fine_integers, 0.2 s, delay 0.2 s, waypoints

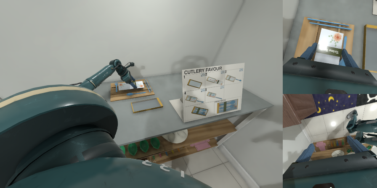R 286 -480 165, 8 16 -98, -87 49 1, 107. L 495 543 69, 52 -24 -82, -54 -83 -10, 81. Base. Head 45 40. Camera 90 60 485, 54 54 -64, 71 -71 0
28571,-48049,16525,-15128,25794,1420,10747,49469,54344,6888,27925,-8754,9180,8082,0,0,0,7862,6978

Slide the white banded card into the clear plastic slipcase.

28546,-48078,16565,-15161,25824,1393,10747,45311,50920,7483,27868,-9000,9275,7083,-14,1,1,7855,6978
